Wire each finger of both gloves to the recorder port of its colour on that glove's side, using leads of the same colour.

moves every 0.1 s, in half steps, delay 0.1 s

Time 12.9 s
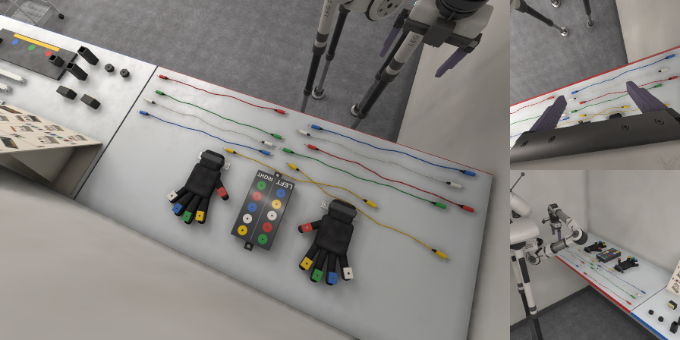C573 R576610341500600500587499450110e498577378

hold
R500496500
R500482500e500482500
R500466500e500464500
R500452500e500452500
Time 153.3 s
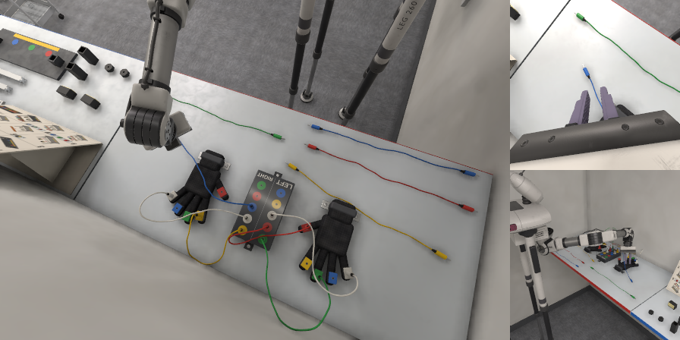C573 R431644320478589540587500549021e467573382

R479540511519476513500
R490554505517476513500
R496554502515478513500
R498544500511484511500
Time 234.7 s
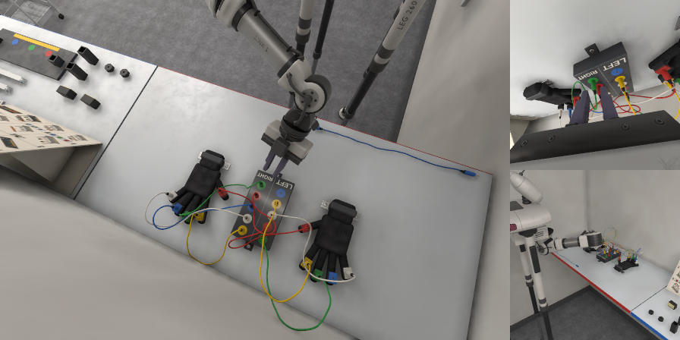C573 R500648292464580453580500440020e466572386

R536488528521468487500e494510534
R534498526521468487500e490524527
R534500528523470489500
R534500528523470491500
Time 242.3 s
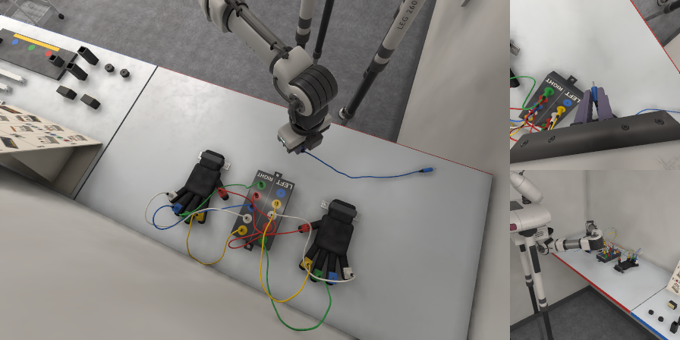C573 R518643304505600493586500551011e466579382

R473490450471522486500
R473490450471522486500
R473488450469524488500e494528532
R473490450469522488500e494526534
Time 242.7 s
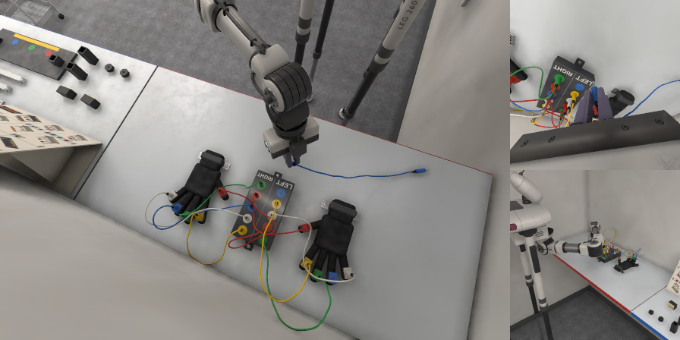C573 R512641293512595471593500537011e463586389

R475490450469522490500e497530524
R475496452468522492500e497542522
R479508457466524494500e497544524
R486532467468522494500
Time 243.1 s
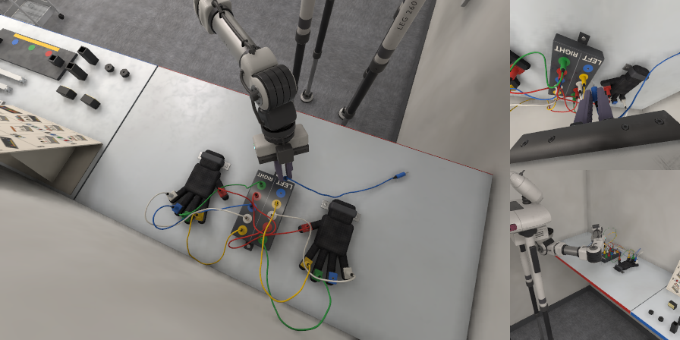C573 R507639283511585449598500522011e462593394

R493552480470520494500
R501558490480514497500
R502548496490506499500
R502530500
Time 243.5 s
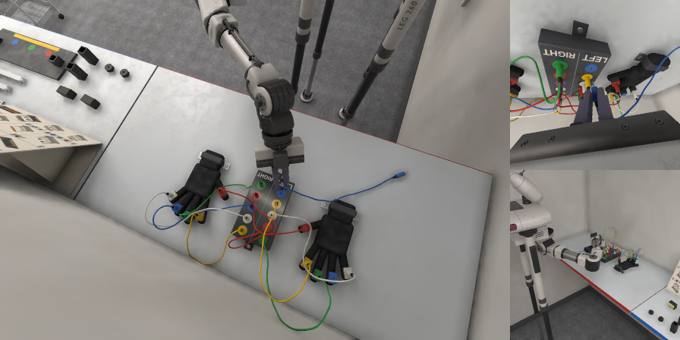C573 R505649279507575434600500510011e463606399

R500516500
hold
R500502500
hold
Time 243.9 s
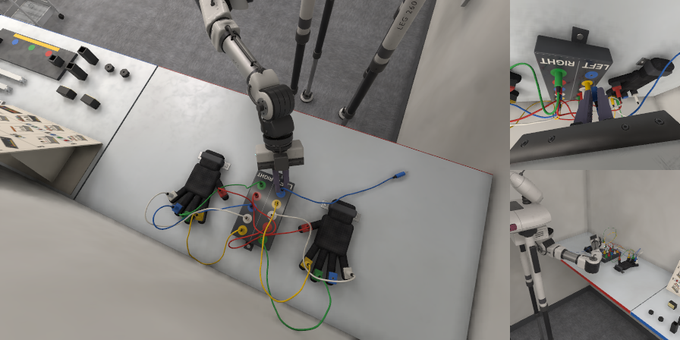C573 R506652279507575434600500510011e463609400

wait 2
R498508502496500500500
R498514502
R498516502496500500500
R500514500e500502504
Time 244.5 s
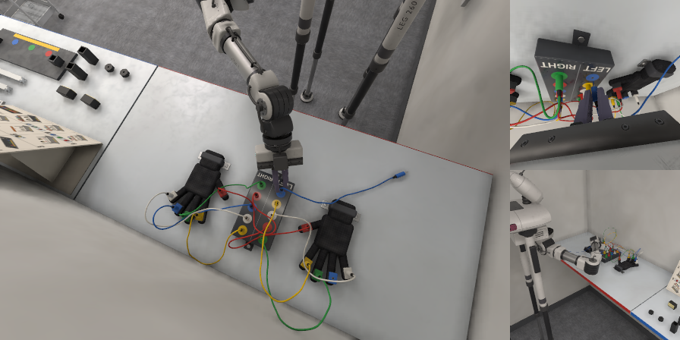C573 R505654280507573432600500510011e463611401

R500516500e502504498
R500518500
R500524500
R500530502
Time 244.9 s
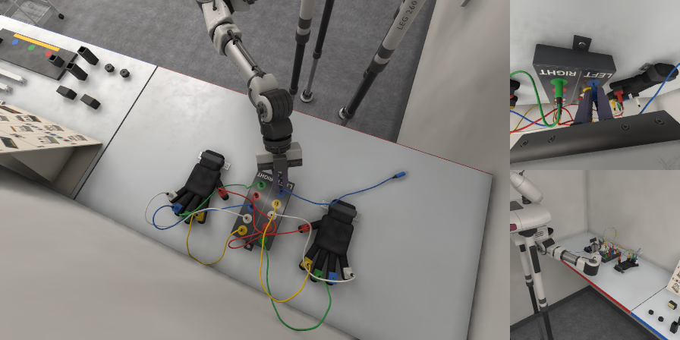C573 R505657280507573432600500510011e464613401

R500532502
R500536500
R500532502
R500530502
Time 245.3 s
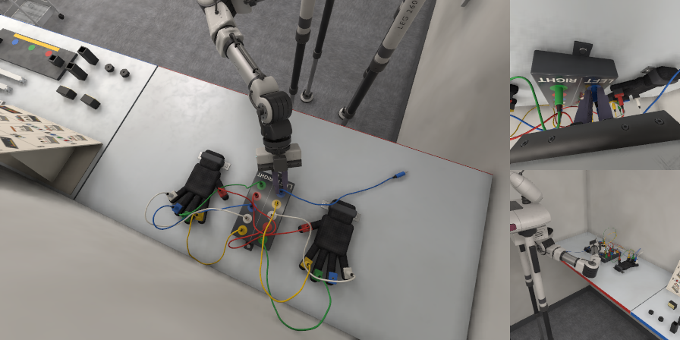C573 R505659280507571429600500510011e464616403

R500518502
R500504502
R500502500
hold
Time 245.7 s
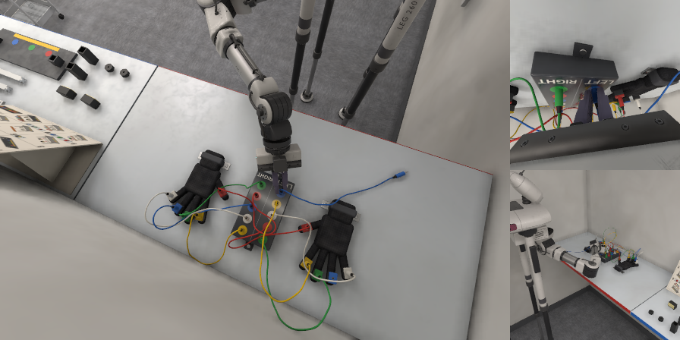C573 R505660280507572431600500510011e464616403

hold
R500502502502500500510
hold
hold
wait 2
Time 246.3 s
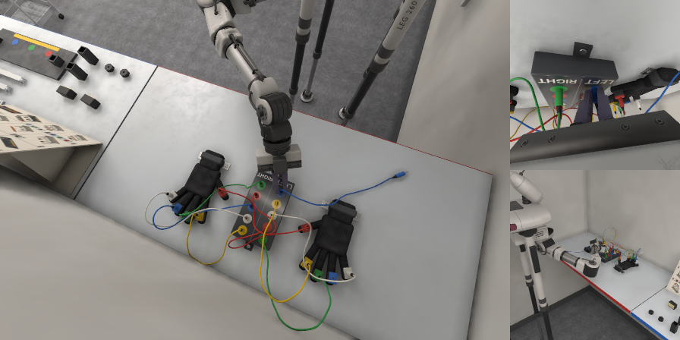C573 R505660280507573432600500510016e464615402

hold
R500488506502502500500
R497468520506506500500e494466506
R500444538512512501500
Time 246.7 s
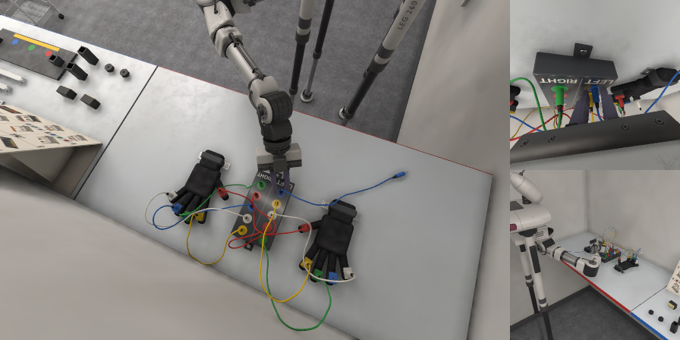C573 R505659281506574433600500509021e464615402

R507428551520518501500
R523432546526524500500
R540454531528526500500e496430438
R557476514530526498500
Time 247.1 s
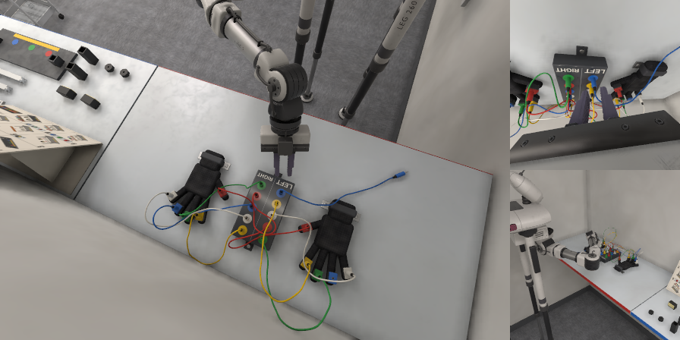C573 R508646290498582443600500495021e462603401

R566490504530526498500
R570496498530526496500
R570498498530526494500e529468386
R572498498531526492500e533474394
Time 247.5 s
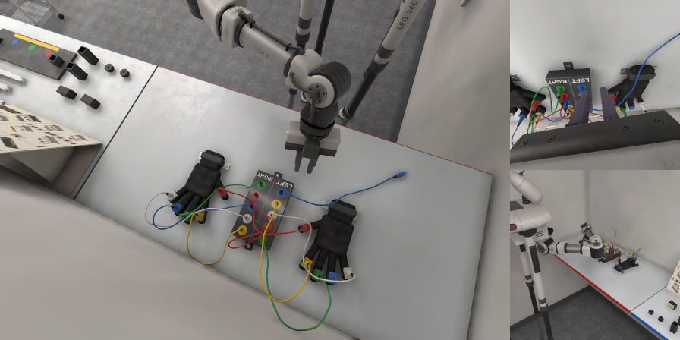C573 R521644291491593463597500477021e464593381

R572500498531526492500e534480404
R572500496529526490500e540492408
R572500496529526488500e541500416
R572498496527526486500e541504426
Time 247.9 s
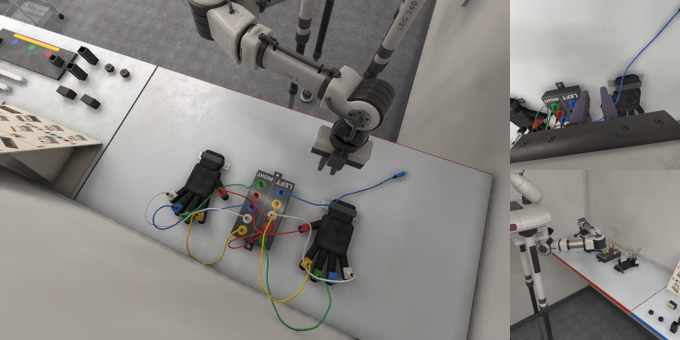C573 R536643290493599485592500460021e471589360

R572498498527526486500e540504434
R570498498525526485500
R570498496525526484500
R570500496523528481500
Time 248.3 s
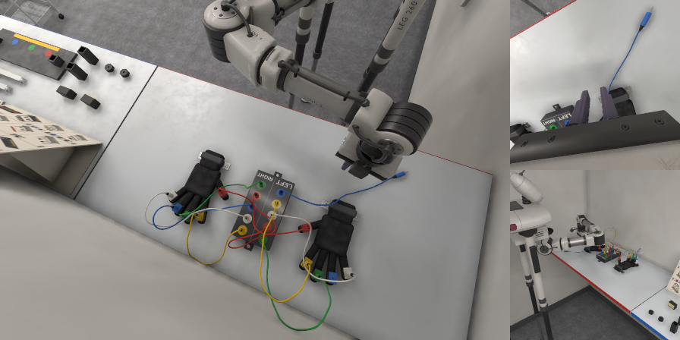C573 R551643290502600504583501444021e480590347

R572500496523526479500
R572500496523526479500
R572498496521526479500e528526470
R570500496519526477500e521526477
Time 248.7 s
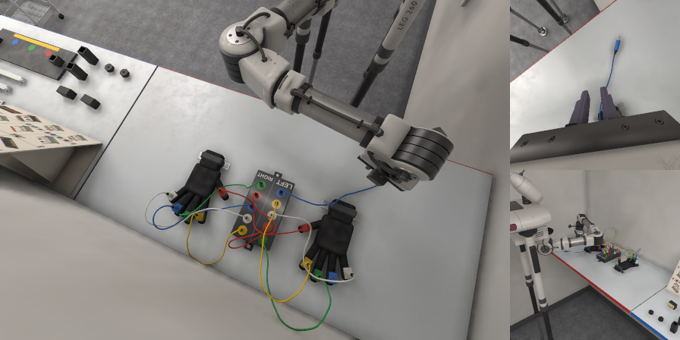C573 R565643289518596520571501430021e487595338

R566504496517526477500
R558514498517526477500
R550520497515524477500
R536538498515522477500
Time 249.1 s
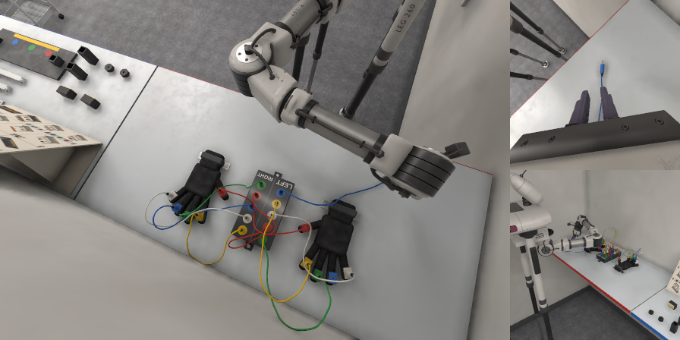C573 R578644289537589527557501418021e491602334

R522554499513522477500
R508560498511520479500
R502552500507516484500e490548527
R500536500505510490500
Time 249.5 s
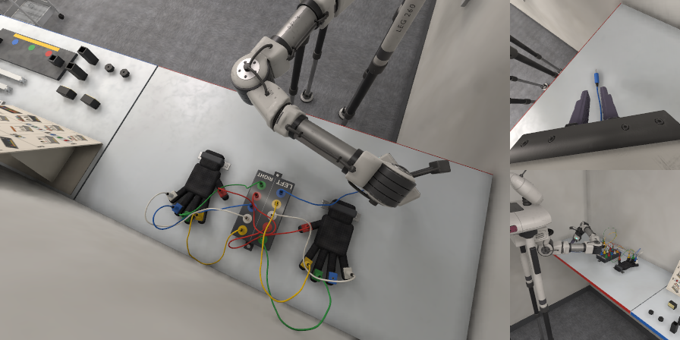C573 R582654288554579528545501411021e490615337

R500520500502506494500
R500512500
hold
hold
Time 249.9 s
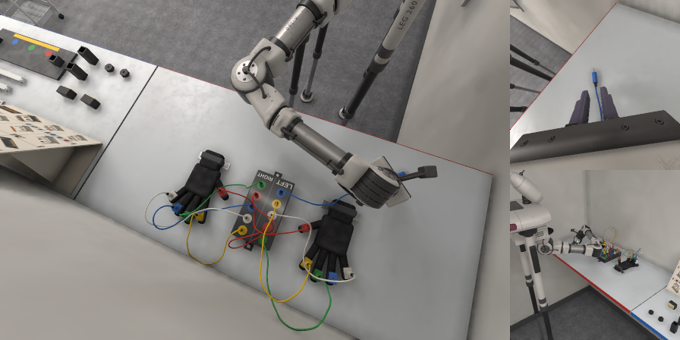C573 R582658288558577527541501409021e489619340

hold
R514506505502502494500
R529514512505506486500
R541522517507508482500
R543526519507510482500
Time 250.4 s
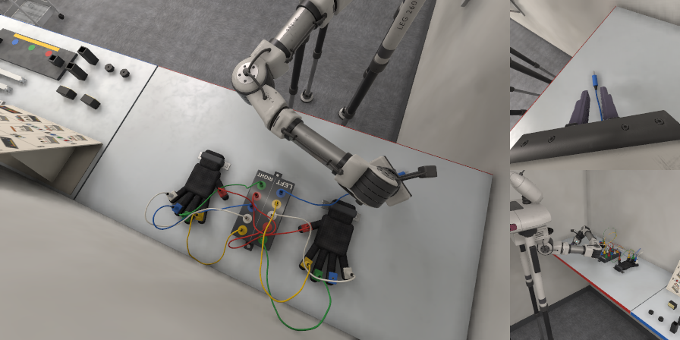C573 R585659289562574527540500408021e489622341

R537530516505506486500
R527532512503504490500
R518532507502502494500
R512528505
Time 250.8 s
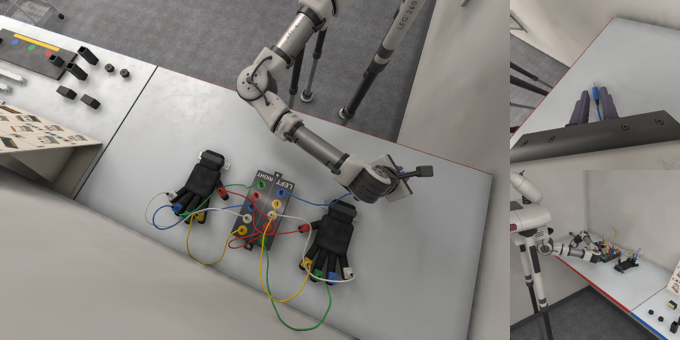C573 R592665292570566527535500407021e491631344

R506518502
hold
hold
R500500500500500500479
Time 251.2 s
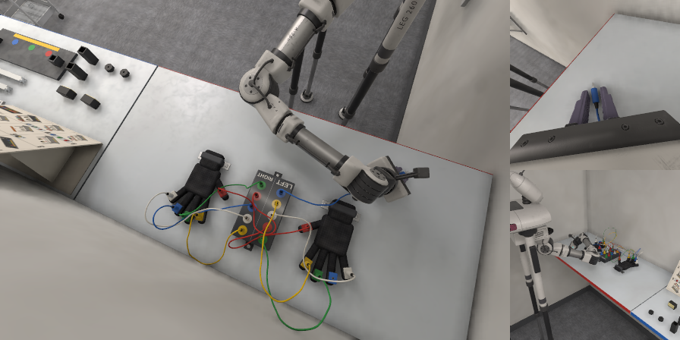C573 R594669293571565527535500406021e492634344

hold
hold
hold
hold
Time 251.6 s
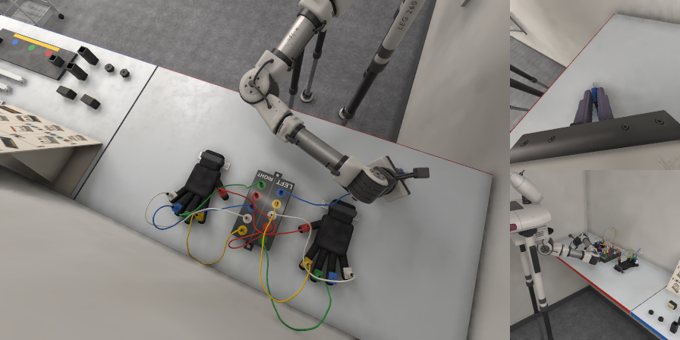C573 R594669293571565527535500406011e492634344

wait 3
R500476500496496508500e495468484
R498448498493492516500e496442470
R491424489491488523500e501416456
R483420481488484527500e509404450
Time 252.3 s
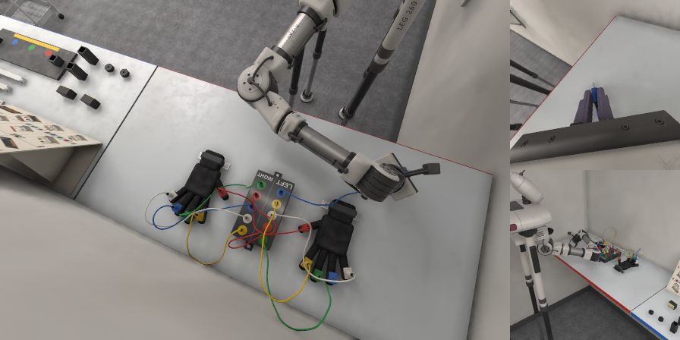C573 R593662293565571527538500408011e492628341

R470426464484482531500e515400451
R461438452484482531500
R448452439484482531500
R438464428482482531500
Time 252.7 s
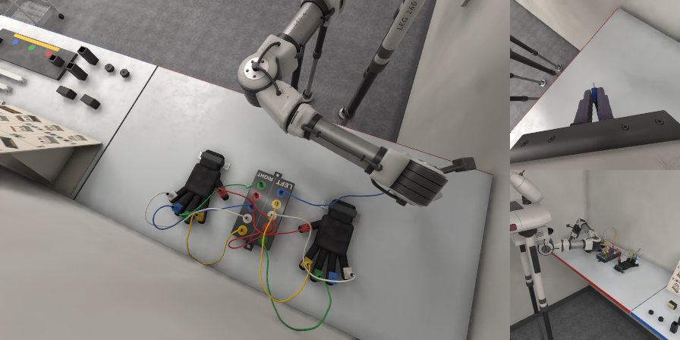C573 R587648285545585526549500413011e494609332

R433474422480482531500e523434477
R431478420478482531500e525440478
R431478418478482529500e527444480
R429480417478482529500e525450485
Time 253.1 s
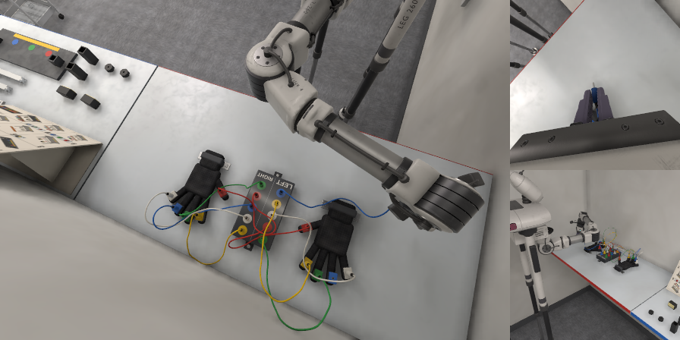C573 R574643269523596517560500420011e500596327

R429478417476482529500e525456485
R429478417476480529500e523462489
R431476418474480526500e516464495
R431480418474482524500e516472493
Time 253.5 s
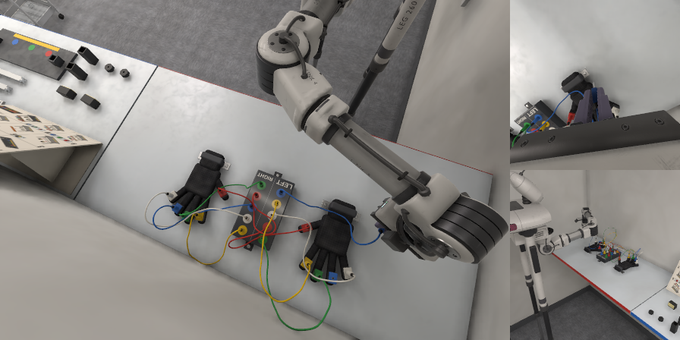C573 R560638253503600504570500429011e505587324

R433482422472482524500e508476498
R438486428472482524500e502478504
R446492439470482524500
R455500451469484522500
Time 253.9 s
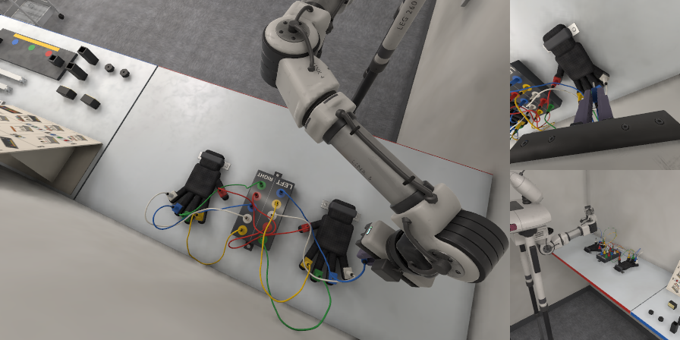C573 R547635237487598484579500438011e507582323

R470512470469486522500
R483522485469486520500
R492534496469486520500
R496542498469486520500
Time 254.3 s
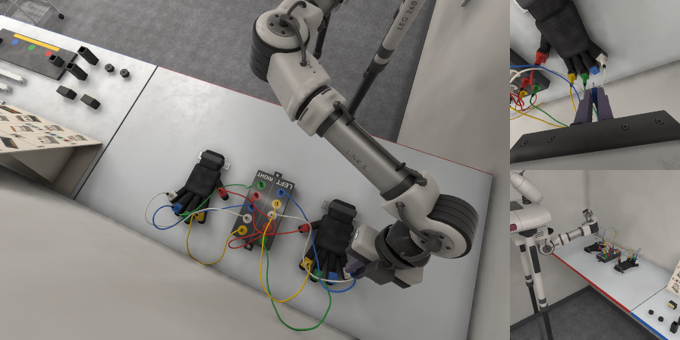C573 R541637232475589461584500446011e503581326

R493556490469486518500e479514513
R487562477473488514500
R484554473483492509500
R486540473
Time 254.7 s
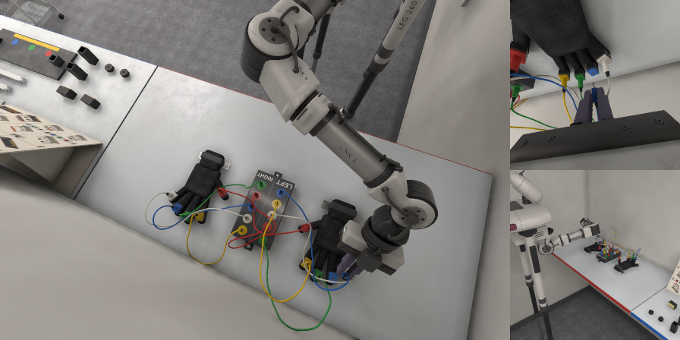C573 R539648229470576442589500454011e499584328

R491520479
R495510490
R498502496
hold
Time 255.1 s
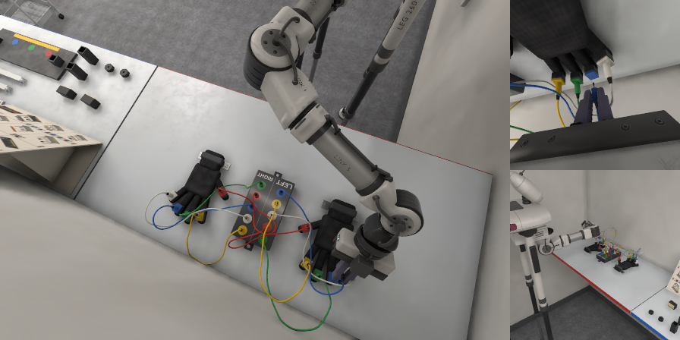C573 R537653225469575441589501454011e499588327

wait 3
R498508500498500500500
R498516498
R498518498
R500514500
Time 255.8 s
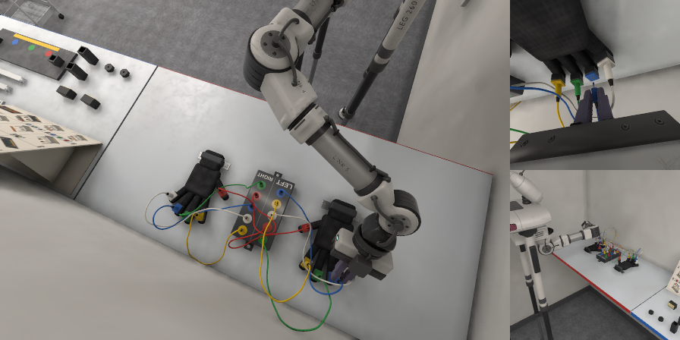C573 R537654225469574441589500454011e499590327

R500514502e502502498
R500518500e504502496
R500524500
R500530500
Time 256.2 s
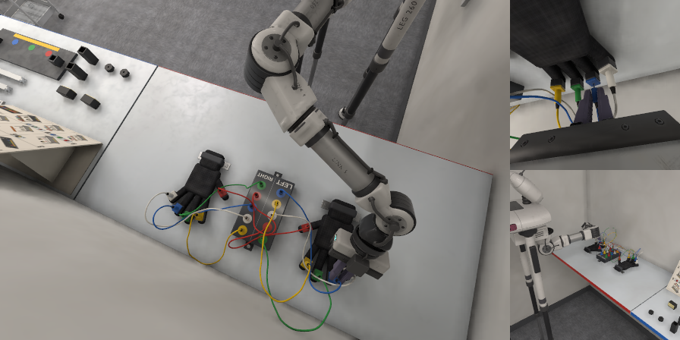C573 R537657225469574441589500454011e500590327

R500534500
R500536500502498500500
R500532500
R500530500
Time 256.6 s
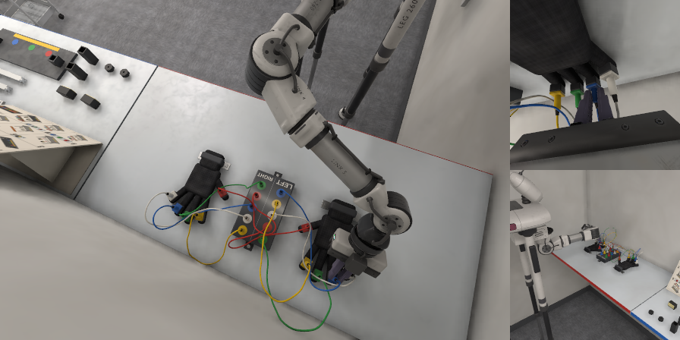C573 R537659225469573439589500454011e500593327

R500520500
R500510500
R500508500
hold
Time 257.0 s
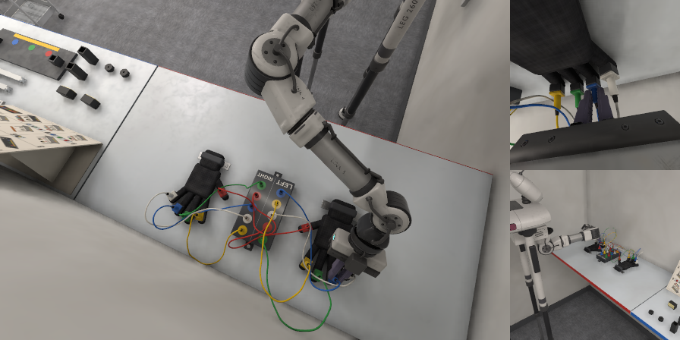C573 R537659225469573439589500455011e499593327

hold
R502508500502500498510
hold
hold
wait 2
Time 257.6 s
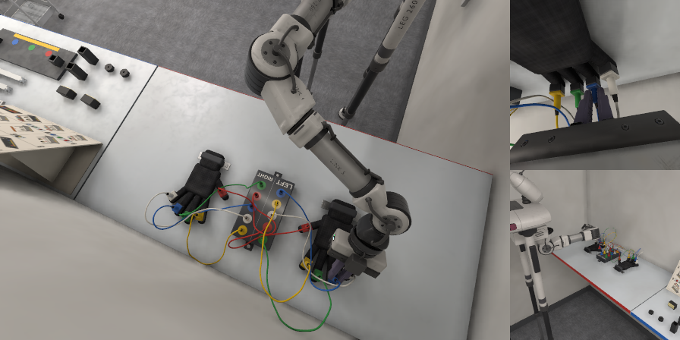C573 R537659225469574440589500455011e499593327

R502502500
R504490506502500498500e502486498
R511470519506500496500
R516446535508500496500
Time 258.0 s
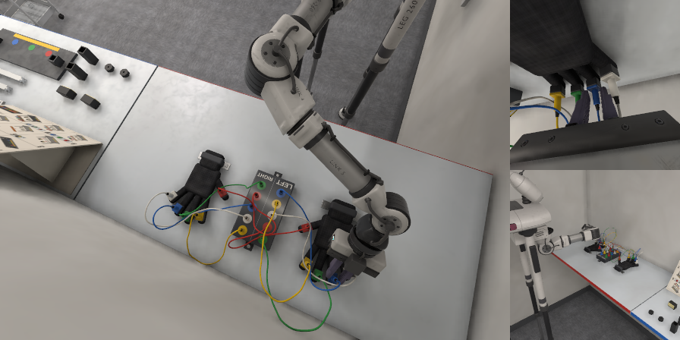C573 R537660225470574441589500455021e499592327

R517428553510500495500
R512426571508500495510e470448532
R505434586506502496500e463442544
R496450598502504500521
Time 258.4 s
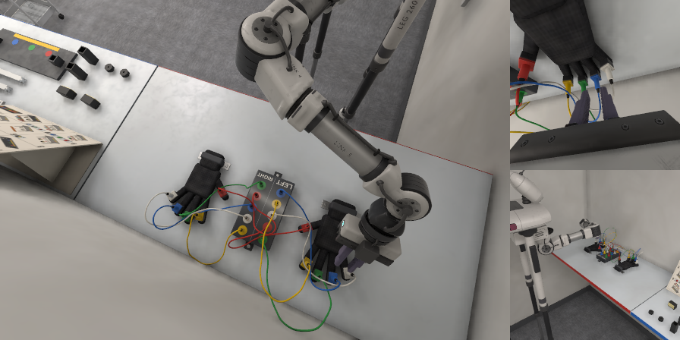C573 R540647235473579445589500455021e495584331

R488464605498504502500
R481474609494504504530e452466563
R479476609494504504500e454466567
R481476609494504504513e460468566
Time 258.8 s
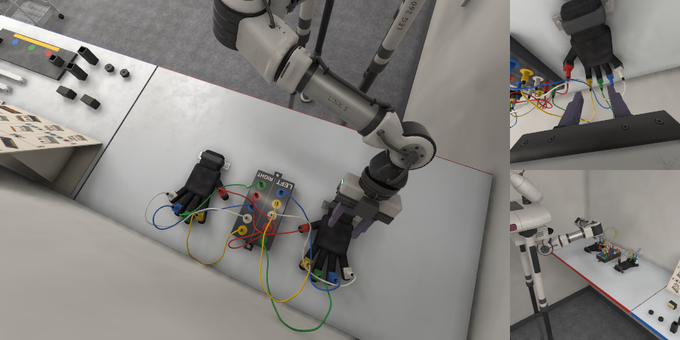C573 R538639256471578444589500453052e486575343

R481476609494504504500e460472570
R481476607494504504510e464472570
R480476605494504504500e468480570
R484480591496504504505e470496558
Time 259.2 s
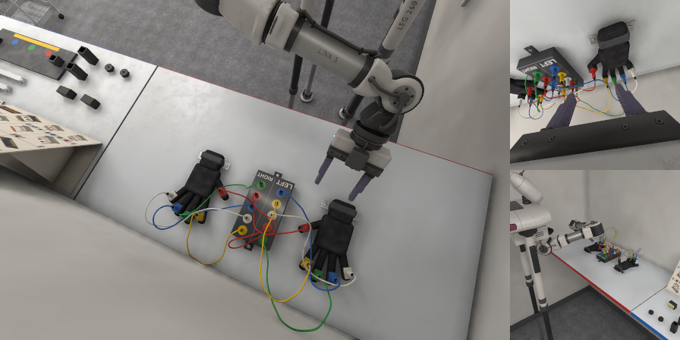C573 R535634278468574441588500452075e478569356

R488486567498502502500
R491492542498502500500
R495494522
hold
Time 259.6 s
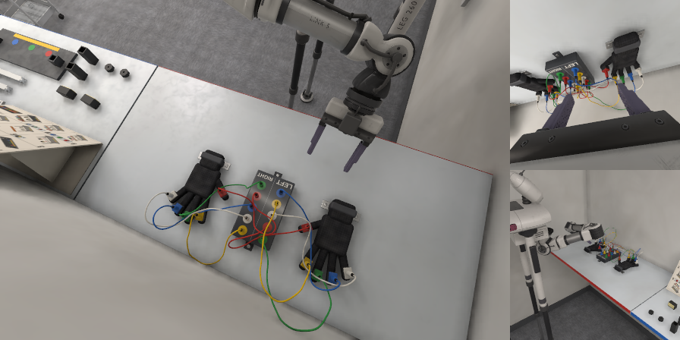C573 R532631292466572440587500450080e473568366

R500500502
hold
hold
hold
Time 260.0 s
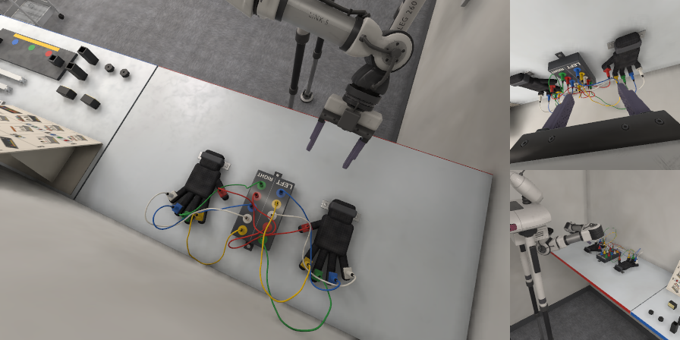C573 R532630294465572440587500450080e473568367

hold
hold
hold
hold
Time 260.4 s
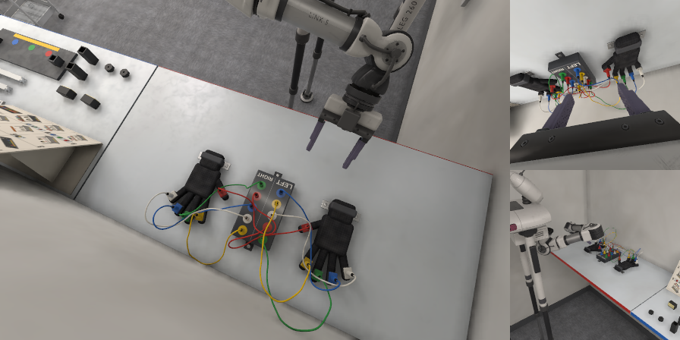C573 R532630294465572440587500450080e473568367

hold
hold
hold
hold
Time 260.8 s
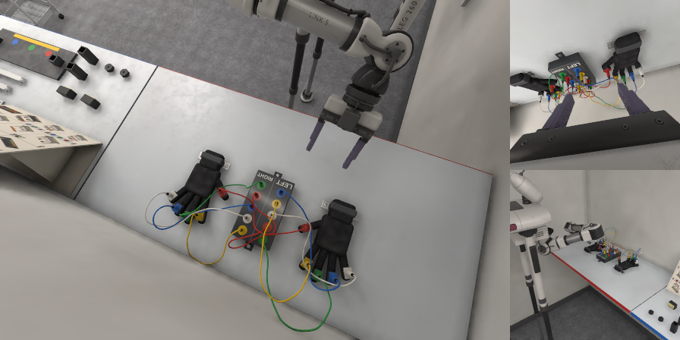C573 R532630294465572440587500450080e473568367

done
